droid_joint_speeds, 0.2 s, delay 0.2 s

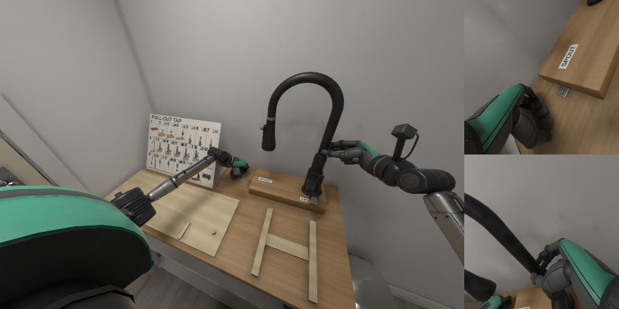R joints 43 19 -31 92 46 -44 65, 630 17 1032, 15 90 -40, 99 -16 1, 18, tips 22 29 124, 23 63 125, 6 61 124, -10 41 61, -22 40 55. L joints 34 42 -27 76 52 -50 -15, 601 341 790, 7 7 -99, -94 35 -4, 14, tips 17 -26 106, 17 -67 108, 7 -43 74, -10 -40 66, -22 -39 60. Torso joints 269. Base. Head 32 31. Camera 119 47 1338, 67 46 -59, 53 -84 -5

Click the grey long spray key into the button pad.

[0.00, 0.00, 0.00, 0.00, 0.00, 0.00, 0.00, 0.96, 0.000, 0.000, 0.000, 0.000, 0.000, 0.000, 0.000, 0.000, 0.000, 0.000, 0.000, 0.000, 0.000, 0.000, 0.000, 0.01, 0.00, 0.00, 0.01, -0.01, -0.01, 0.01, 0.91, 0.006, -0.025, 0.002, 0.006, 0.025, 0.000, 0.000, 0.000, 0.000, 0.000, 0.000, 0.000, 0.000, 0.000, 0.000, 0.000, 0.000, 0.000, 0.00, 0.00, 0.00]
